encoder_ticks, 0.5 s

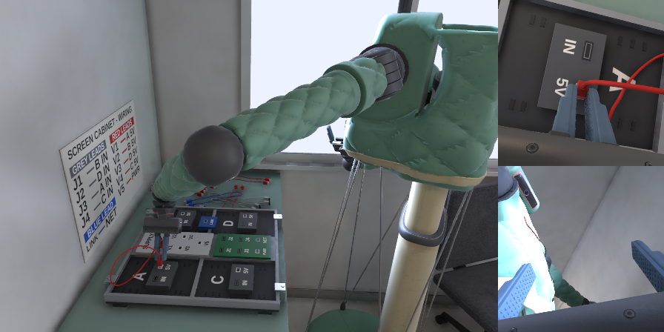R joints -45 28 -11 130 -8 77 58, 243 -187 1179, 20 47 86, 98 -15 -14, 110. L joints 67 72 -103 104 59 -86 158, 562 614 942, -21 46 -86, 90 43 1, 11. Torso joints 936. Base. Camera -109 1272 1664, 44 -80 -41, -87 -48 1
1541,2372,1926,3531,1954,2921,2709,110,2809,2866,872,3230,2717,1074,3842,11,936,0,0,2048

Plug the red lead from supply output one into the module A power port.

1542,2372,1925,3531,1954,2919,2710,110,2803,2825,857,3205,2686,991,3872,0,936,0,0,2048
